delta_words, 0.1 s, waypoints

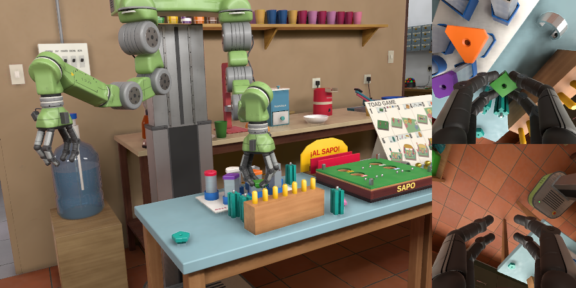R -457 235 1057, 0 100 0, 47 0 88, 34, tips 19 -25 146, 18 25 146, -18 25 146, -18 -25 146. L 115 345 1110, 0 100 -1, 87 0 -50, 16, tips 19 15 146, 18 -16 146, -18 -16 146, -18 15 146. Base. Camera 1236, -1 20 98, 100 5 0

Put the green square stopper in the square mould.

R right 0 tipaway 0t500500500i500500500m500500500r500500500 L left 1 up 24 away 15 tipaway 1 ccw 2 close 14t500490496i500514495m500514494r500485495 B499500500
